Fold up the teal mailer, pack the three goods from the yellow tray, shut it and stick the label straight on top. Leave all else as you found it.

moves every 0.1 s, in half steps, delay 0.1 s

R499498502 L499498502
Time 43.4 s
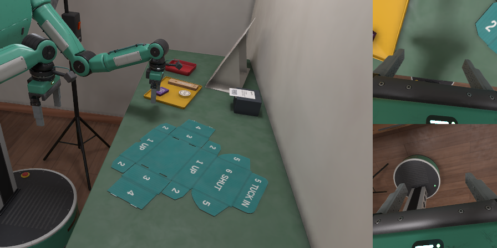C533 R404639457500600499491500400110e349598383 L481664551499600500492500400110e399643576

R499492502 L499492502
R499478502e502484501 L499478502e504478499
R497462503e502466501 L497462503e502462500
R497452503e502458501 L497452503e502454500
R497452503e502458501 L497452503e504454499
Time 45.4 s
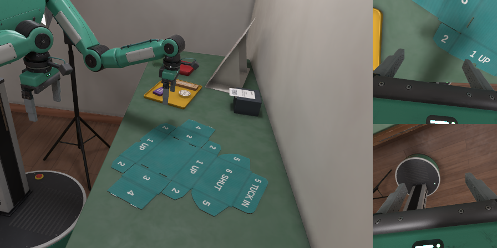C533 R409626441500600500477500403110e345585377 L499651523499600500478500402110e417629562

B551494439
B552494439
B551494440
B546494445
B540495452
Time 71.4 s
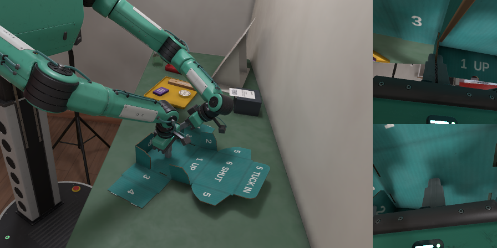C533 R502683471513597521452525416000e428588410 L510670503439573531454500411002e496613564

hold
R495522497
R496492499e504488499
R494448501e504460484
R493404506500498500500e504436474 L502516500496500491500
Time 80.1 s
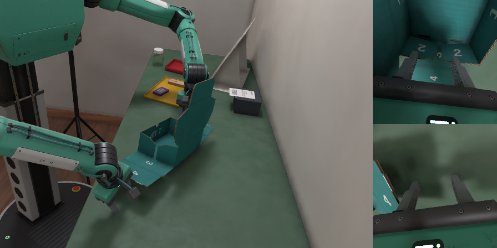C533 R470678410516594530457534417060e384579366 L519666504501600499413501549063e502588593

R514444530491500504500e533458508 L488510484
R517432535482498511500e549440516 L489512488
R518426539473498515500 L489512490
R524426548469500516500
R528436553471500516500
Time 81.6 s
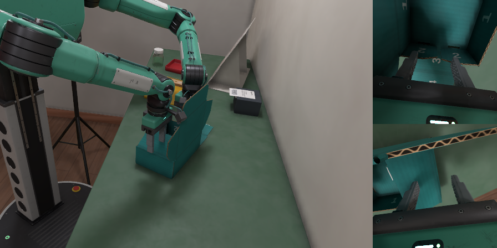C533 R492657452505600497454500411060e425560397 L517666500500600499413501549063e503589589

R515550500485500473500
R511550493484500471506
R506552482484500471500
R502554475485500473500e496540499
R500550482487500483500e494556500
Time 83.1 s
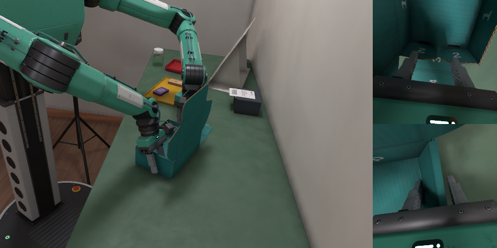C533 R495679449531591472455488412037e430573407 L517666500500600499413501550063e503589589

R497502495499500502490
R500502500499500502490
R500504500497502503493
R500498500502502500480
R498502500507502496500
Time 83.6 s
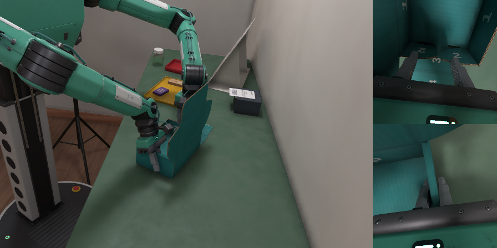C533 R495678449533591475455492411012e429573405 L517666500501600500413501549063e503589589

R497506497505502497500
R497504497506502499500
R497500497502502500500
hold
hold
R501512498499502496508e504508507 L494514500
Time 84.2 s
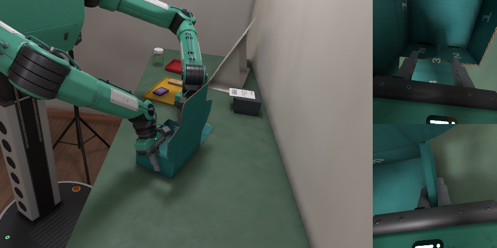C533 R495679449536591481455500411009e427574401 L517666500500600499413501549063e503589589

R504524499496502493500 L491514496
R508532498495502489500 L490514492
R507536496495502489508e493546506 L491514490
R505540497e491552504 L492514492
R505544497496500493500e488552503
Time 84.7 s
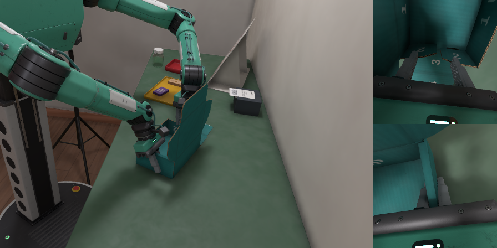C533 R496680449540589479454500411010e426577402 L516666498501600500413501549063e503590587

R505544497
L498514500
hold
hold
R505528497496500493490 L502480524499482504500
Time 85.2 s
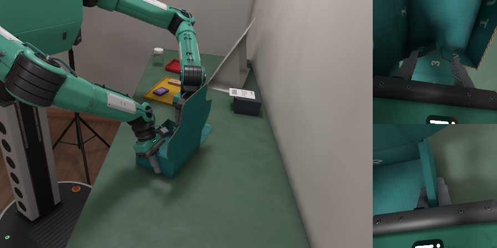C533 R496681449540589479454500411010e425579401 L516666498500600500413500549063e503590587

R505514497 L509454551498458509500
R505504497 L525464576496434516500
R504496499 L540492593493418520497e471480581
L546508602493410522500e467480581
R498498499499502494500 L545510598493410520500e465482573
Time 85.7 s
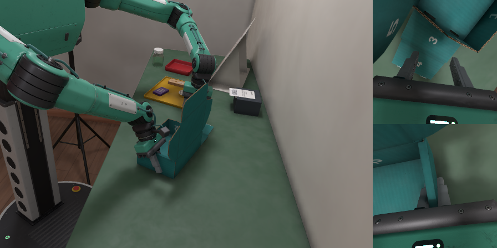C533 R497680448542588478454500411009e425579400 L523661516489599493401489497060e499586603

R496498499504502493500 L547510596493410520500e465480566
R498500499510500491500 L549512595493410522500
R497500497514500490500 L550522595495410522500
R497500497516500490500e480506476 L547540587495418520500
R497500497514500490500 L531572558495446512500
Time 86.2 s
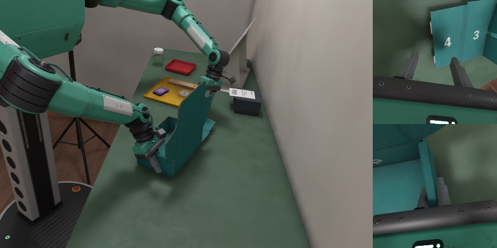C533 R497680448546587485454509412009e422580397 L537666542483595474441469426060e489581621

R498500499512500491500 L515590527497474505500
R498500499509500494500 L502562508
L498522499
hold
L496498499502500500500
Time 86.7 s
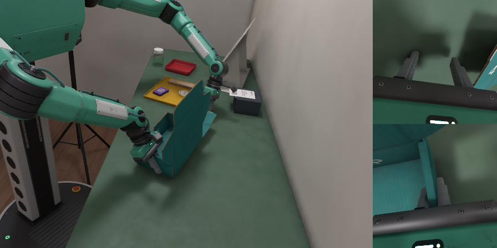C533 R496680448550586492454518413009e418581392 L540680548484594469457465417060e487585621

hold
hold
hold
hold
L496496499
L494494500
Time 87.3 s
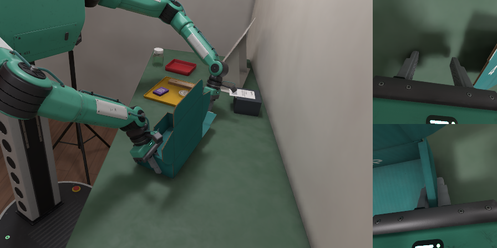C533 R496680448550586492455518413009e418581392 L540680548484594470457466416060e487585621

L496496499
hold
hold
L487498481
R500500498498500499500 L478496462
R500500498494500501500 L479488464
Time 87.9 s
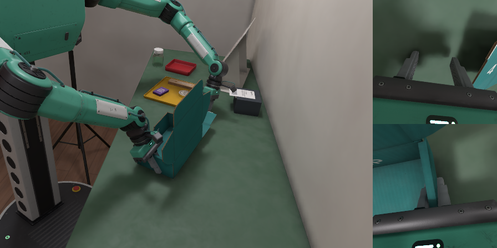C533 R496680448550586492455518413009e418581392 L539680547484594470457466416060e487585621

R500500498489500505500 L486478477
R500500502485500506500 L486460479503500497500
R501500504483500504500 L482444469507500494500
R499500504486500503500 L479430464518500489500e516474490
R499500502488498503500 L478422460527500485500
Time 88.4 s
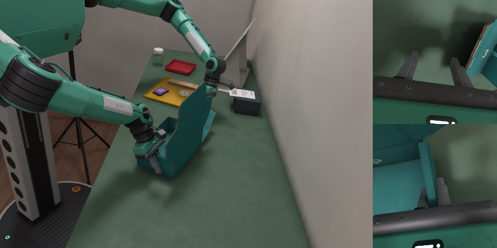C533 R497680448544588482454505412009e423580397 L535672539486595472456469416060e488583621

R498500500492498502500 L474426453531500484500
L470434446530500486500
L466446438522500488500
R498500500 L462458431515500492500
L460472430507500496500
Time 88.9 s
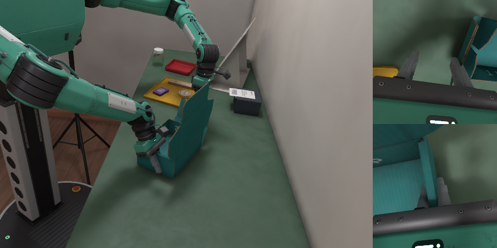C533 R497680448542588478453500411009e425579400 L528654525498600496454496411060e495580612

L460486430
L462502431
L462516431500500500500
L469532442499500496500e514524449
L476544452496500491500e507526461
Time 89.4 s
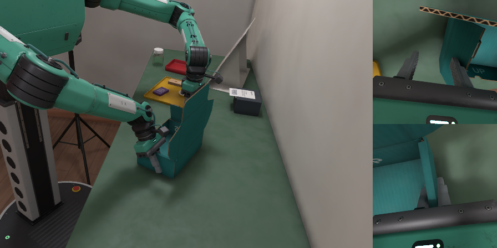C533 R497680448542588478454500411009e425579400 L518652506500600500454500411060e501585597

L487548466492500484500e499526480
L496548476488500478500e494524493
L504548484485500475500
L510548491484500471507
L515550502484500471500
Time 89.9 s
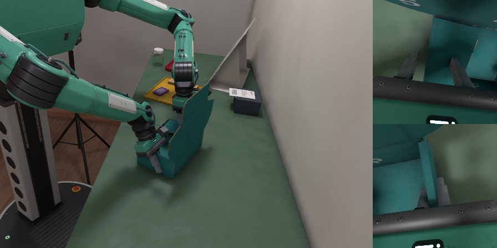C533 R497680448542588478454500411009e425579400 L516665498516598492454500411060e501592593

L517550510485500473500
L513550509493500479500
L505544505502500485500
L500526502512500489500
L500508502518500489500
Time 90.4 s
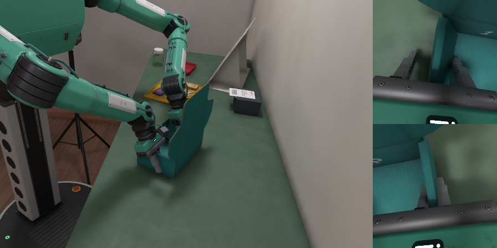C533 R497680448542588478454500411009e425579400 L520678499537591483454502411067e497598596

L500498502
hold
L499498502502500500500
L498498500502500500460
L498498499500500500460
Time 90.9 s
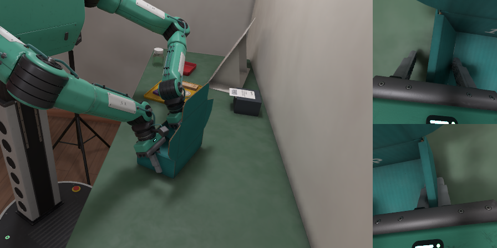C533 R497680448542588478454500411009e425579400 L520680499541591491454512412067e497600592

L498498500500500500460
L499498504501498498460
L499500504501498498490
L495500497503500497493
L498502499505500497493
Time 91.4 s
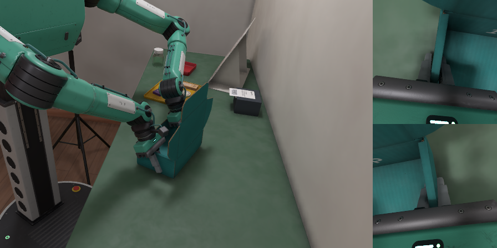C533 R497680448543588479454501411009e424579399 L520679500539591488454509412014e497599594

L500498498498500500482
L498502499494498501500
L498504500494498501500e501498504
Re506498507 L498500500494500501500e501494504
L500496500496500501500
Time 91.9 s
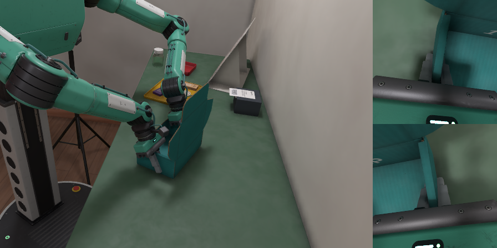C533 R497680448542588478454500411009e425579400 L520680499536592483454501411010e496599596

hold
hold
L499508496497500497508
L501520496494500493500
L503528495493500487500
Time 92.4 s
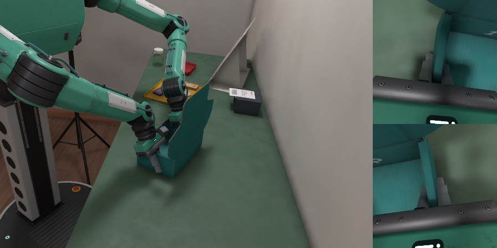C533 R496680448541588478453500412009e425579400 L520680499537591481454500411010e496599597

L505534495493500487500
L501538498493500489508
L500544500
hold
L500544500
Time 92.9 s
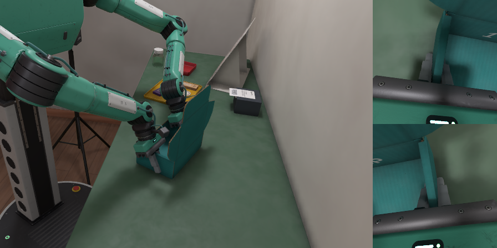C533 R496680448540589478453500412009e425579401 L521681498540589479454500411011e495600597

hold
hold
R506496499496496493516 L500528500496498493515
R503490497 L500508500
R496450499503498503500 L499466502497500497500e503484512
R486408503512500522500 L495422505503500505500e511464512
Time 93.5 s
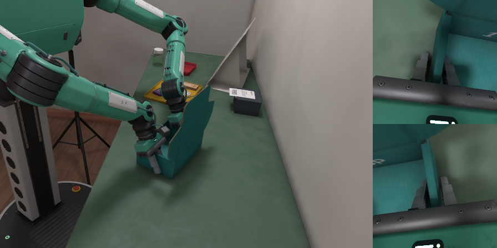C533 R497680448541589478454500411025e425578400 L521681498539590480454500411026e496600596

R475386506521496542500e484450467 L482394511516498529500e513468501
R463386507529490557500e480472470 L468398520530498552500e513486484
R458388488523468550500 L468422547528500553500e507480502
R458390463514442532500 L478450584518500539500
R454396448506426515500 L487480613509498520500
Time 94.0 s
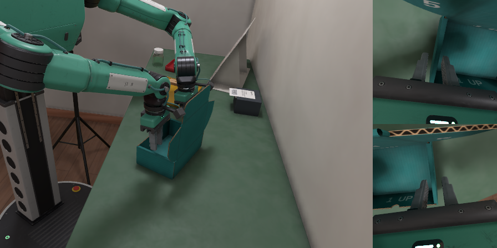C533 R490652448506600497464499407025e421565392 L517659504509599496455500411026e498593598

R452396440501416504518 L491500622504496509527
R451396434500414500500e439442447 L493508621
R454398431502414501500e434446449 L495510621500496500500
R459408436502420501500e440458459 L497510618500496500500
R465422443500432500500e449464469 L498512616500496500500
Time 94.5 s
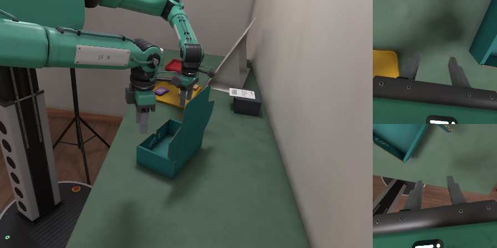C533 R479624432501600500539500408043e405549376 L515658536500600499457499410053e487581623

R477450465500456500500e468484481 L499512618
R488480486e490496494 L497510620502496500500
R496498499 L497512620502496500500
R498500500498500500500 L497512620500496500500
L497510618500496500500
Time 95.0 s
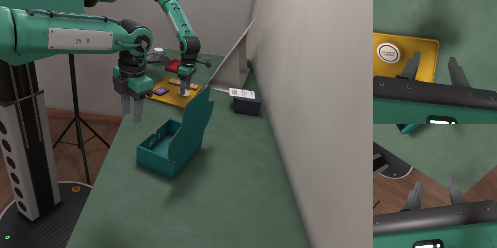C533 R474613424500600501568500426043e397544372 L515662569500600500460500408053e472564640

L494510617
L494510617500496500500
L497510618
L498510614500496500500
L498508606e476480510
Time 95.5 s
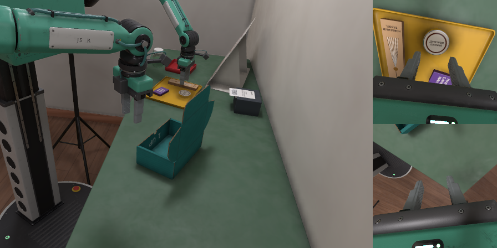C533 R474613424500600500568500426043e397544372 L514665602500600499463499407053e460549648

L498506589502498500500
L499504577502498500500
L497502546
L496500516
hold
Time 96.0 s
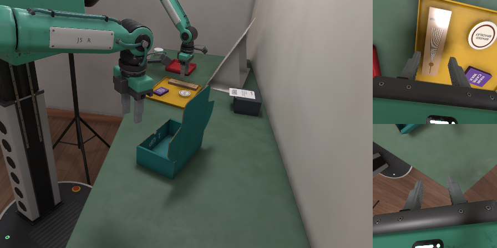C533 R474613424500600500568500426043e397544372 L514667625500600500465500406053e455544649

L498498499
hold
hold
R496498499
R493498498
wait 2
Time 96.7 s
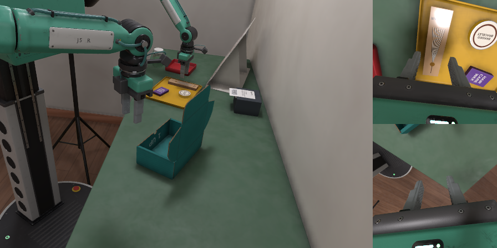C533 R474613424500600500568500426043e397544372 L514667625500600500465500406053e455544649

hold
L501534498500498500500
L503568495
L503572495
L500556498
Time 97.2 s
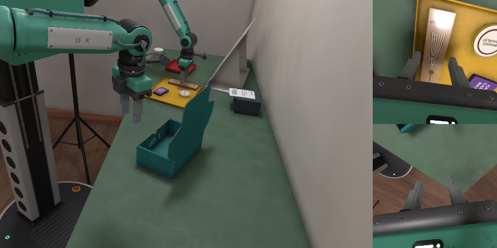C533 R474613424500600500568500426043e397544372 L515677624500600500466500406053e459549648

L498530499
hold
L496500499
L496500499500500500496
hold
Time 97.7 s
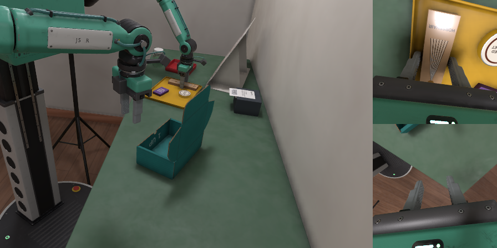C533 R473613424500600500568500426043e397544372 L515682624500600500466500406051e462554647

L498500499498500500496
hold
L498500500500500500496
hold
L498500499500500500496
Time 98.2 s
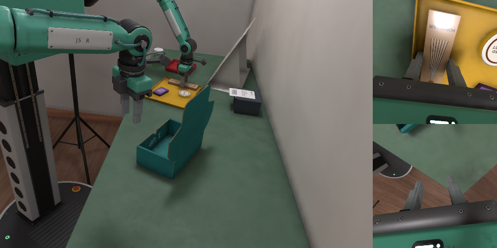C533 R474613424500600500568500426043e397544372 L515682624500600500466500406042e462554647

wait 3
L497452497
L495408489500504500500
L491402457500516500500
L486426419500528500500
L485458392500536500500
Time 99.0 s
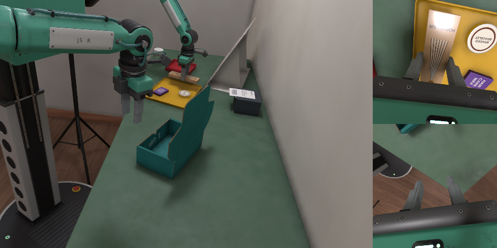C533 R474613424500600500568500426043e397544372 L515668620500600500461500408042e457545649

R500500498 L484482380500540500500
L484492378500540500500
L484492378498540500500
L482492377498542500500
L479492375500542500500
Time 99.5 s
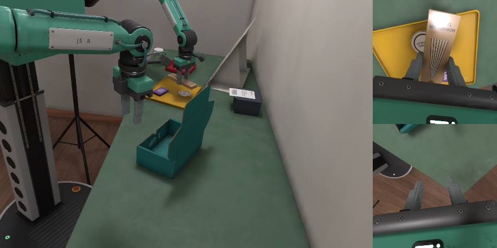C533 R474613423500600500568500426043e397544372 L511662589500600500430500428042e463552646

L482492377500542498500
L484492376500542498500
L482492379500540500500e560572444
L482492379500540500500
L484490378500542500500
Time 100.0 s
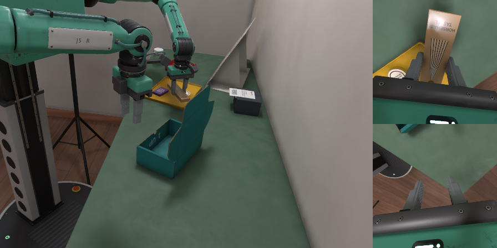C533 R474613423500600500568500426043e397544372 L507661555500600500408500461042e477571636

L482492377500542500500
L482492377498540500500
L482492379498540499500
L482490377500542498500e551546390
L482492377500542500500e547538383
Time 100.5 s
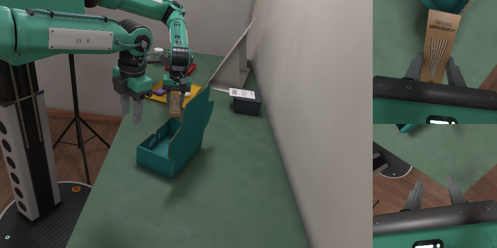C533 R474613423500600500568500426043e397544372 L503659521500600500400500499042e492589612

L482492379500542500500e540534381
L482494379500540498500e532530379
L482502385500538498500e524524381
L484516397500536498500
L488550437498522500500
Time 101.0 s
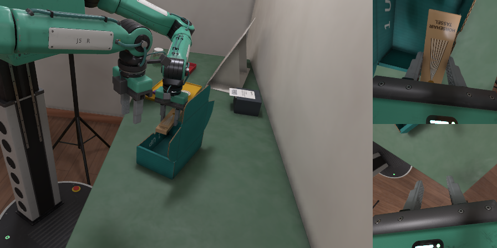C533 R474613423500600500568500426043e397544372 L499658488500600500407500537042e502597580

L495578479498508500500
L498588500
L499578504
L499560502
L498540500
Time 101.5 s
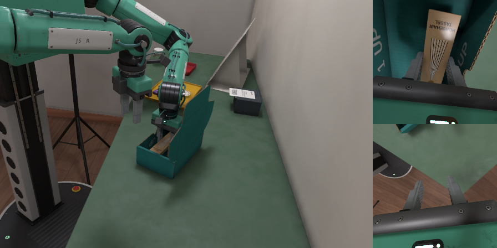C533 R474613424500600500568500426043e397544372 L498677479499600500412500547042e500606571

L496518501
hold
hold
hold
L500498500
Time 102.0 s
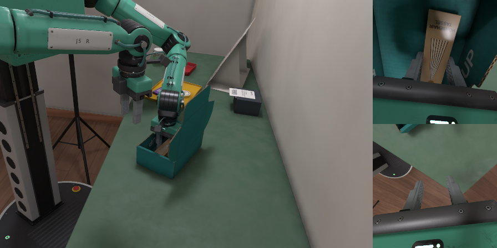C533 R474613423500600500568500426043e397544372 L498683479500600500412500547042e498608570

L500498500500500500510
L498498500500500500509
hold
hold
L498490500
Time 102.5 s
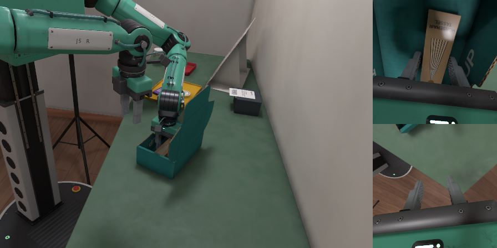C533 R474613423500600500568500426043e397544372 L498683479500600500412500547051e498608570

L498450500
L499406502
L496384509500496500500e522452515
L494388524498490500500e519452526
L491430564496478499500e503466569
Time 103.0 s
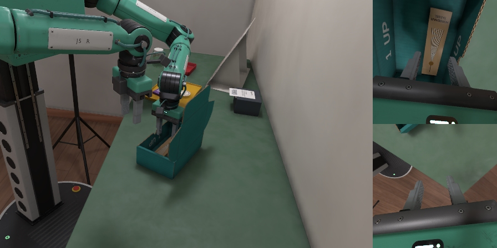C533 R474613423500600500568500426043e397544372 L498663481500600499411500545051e501602573

L489480604493464498540
L486504627491456498540
L486508627489456499538
L486510625489456499500
L485510623489456499500
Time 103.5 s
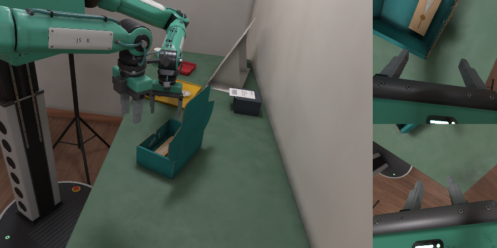C533 R474613424500600500568500426043e397544372 L495659510504600492401505511095e496594603

L485512623489456499500
L487510621491456498500
L487508621491456498500
L485510623489456499500
L485510623489456499500
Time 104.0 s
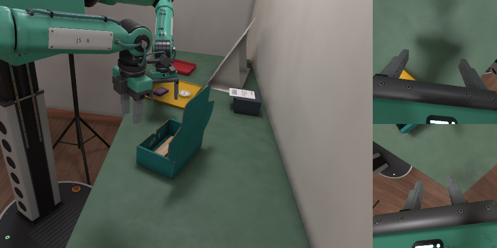C533 R474613424500600500568500426043e397544372 L492662544511598485405506469095e477574635

L486508625491456498500
L487508623491456498500
L486510619491458498500e443414527
L488510616491460496500e445430520
L488508610491460496500e450444515
